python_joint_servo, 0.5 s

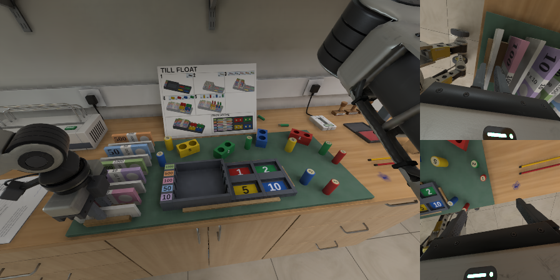R joints 110 0 90 83 70 93 97, 381 -527 221, 0 0 -100, 0 -100 0, 110. L joints 110 61 -120 130 89 -74 -24, 331 228 65, 0 0 -100, 100 -1 0, 19. Torso joints 434. Base. Camera 124 -11 436, 76 -10 -65, -13 -99 0
right.servo_j([1.923, 0.005, 1.567, 1.442, 1.222, 1.616, 1.686])
right.gripper.move(0.110)
left.servo_j([1.918, 1.067, -2.099, 2.274, 1.553, -1.295, -0.418])
left.gripper.move(0.019)
torso.move(0.434)
base.move(0.000, 0.000, 0.000)

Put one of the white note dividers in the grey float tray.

left.servo_j([1.917, 1.067, -2.099, 2.273, 1.551, -1.294, -0.419])
left.gripper.move(0.000)
